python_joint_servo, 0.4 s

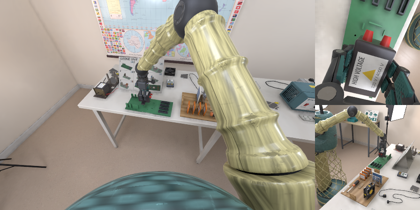R joints 121 -9 21 79 -20 -45 138, 837 60 118, 0 0 -100, -97 25 0, 58. Torso joints 800. Camera 132 -4 730, 70 -4 -72, -5 -100 0
arm.servo_j([2.120, -0.156, 0.374, 1.376, -0.344, -0.782, 2.403])
arm.gripper.move(0.058)
torso.move(0.800)

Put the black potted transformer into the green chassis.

arm.servo_j([2.104, -0.136, 0.350, 1.416, -0.367, -0.734, 2.414])
arm.gripper.move(0.048)
torso.move(0.802)
